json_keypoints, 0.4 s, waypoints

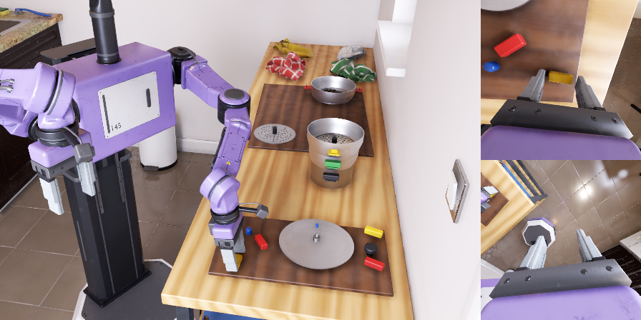R 483 -400 358, -1 0 -100, 8 -100 0, 60. L 583 -64 38, 16 7 -98, 44 -90 0, 60. Base. Camera 1181 -736 871, -56 64 -52, 75 66 0
{"right": {"points": [483.7, -399.7, 477.8, 479.7, -359.6, 357.8, 486.4, -439.6, 357.7]}, "left": {"points": [563.4, -72.7, 155.6, 600.0, -99.7, 37.6, 565.1, -27.9, 37.4]}, "base": [0.0, 0.0, 0.000]}

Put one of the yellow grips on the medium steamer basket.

{"right": {"points": [483.5, -399.8, 477.8, 479.5, -359.6, 357.9, 486.2, -439.6, 357.8]}, "left": {"points": [564.2, -71.9, 145.4, 601.1, -99.0, 27.5, 566.3, -27.2, 27.1]}}
